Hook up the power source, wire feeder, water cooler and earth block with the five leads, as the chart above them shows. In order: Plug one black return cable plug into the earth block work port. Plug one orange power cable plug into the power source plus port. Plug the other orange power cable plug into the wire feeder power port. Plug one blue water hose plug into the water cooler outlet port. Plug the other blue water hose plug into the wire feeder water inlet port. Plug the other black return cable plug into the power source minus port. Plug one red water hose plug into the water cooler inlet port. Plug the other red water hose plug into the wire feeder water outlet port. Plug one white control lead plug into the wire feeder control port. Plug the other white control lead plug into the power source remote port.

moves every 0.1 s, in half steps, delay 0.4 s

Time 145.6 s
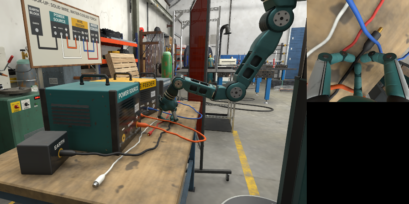C513 R526581508517594528598485491014t500484637i513507636m487508636e597535480

Rm505497499
Rt500504497i497498497m503498497
Rt500508496i494496494m506496494
Rt500511494i490494491m510494491
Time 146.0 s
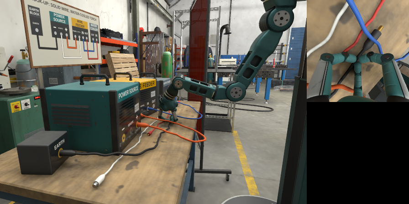C513 R526581508517594528598485491008t500487638i510506638m490506638e597535480

R508508496501498496500t500511493i489494490m511494490
R511508488501494496500t500511494
R519508474500484497500
R527508458500474497500
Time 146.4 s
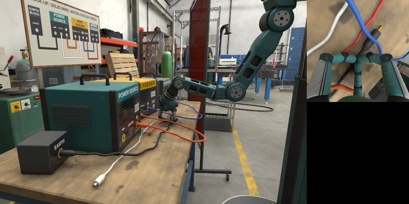C513 R526581508517594528598484491005t500487637i508505637m492505637e597535480

R530508447501468496500
R531506446499464494500
R528506453498468496500
R521506466500478497500
